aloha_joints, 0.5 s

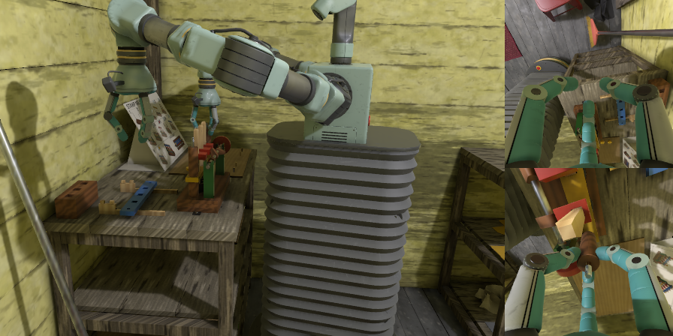R joints 108 25 -102 103 -105 98 -100, 472 -78 958, 0 1 -100, 82 -57 -1, 23, tips 0 -20 146, 17 9 146, -16 9 146. L joints 131 69 -113 92 -124 133 3, 429 479 1059, 0 0 -100, 87 50 0, 34, tips 0 25 146, 22 -13 146, -22 -13 147. Torso joints 301. Base. Camera -33 1277 1253, 23 -93 -29, -97 -25 3
[2.284, 1.210, -1.970, 1.602, -2.172, 2.315, 0.046, 0.24, 0.000, 0.025, 0.146, 0.022, -0.013, 0.146, -0.022, -0.013, 0.147, 1.884, 0.433, -1.781, 1.799, -1.830, 1.706, -1.738, 0.16, 0.000, -0.020, 0.146, 0.017, 0.009, 0.146, -0.016, 0.009, 0.146, 0.301, 0.000, 0.000, 0.000]

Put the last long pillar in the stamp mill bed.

[2.234, 1.193, -1.939, 1.621, -2.144, 2.273, 0.104, 0.33, 0.000, 0.034, 0.146, 0.030, -0.017, 0.146, -0.030, -0.017, 0.147, 1.869, 0.435, -1.786, 1.804, -1.841, 1.691, -1.728, 0.06, 0.000, -0.013, 0.143, 0.009, 0.004, 0.142, -0.008, 0.004, 0.142, 0.301, 0.000, 0.000, 0.000]
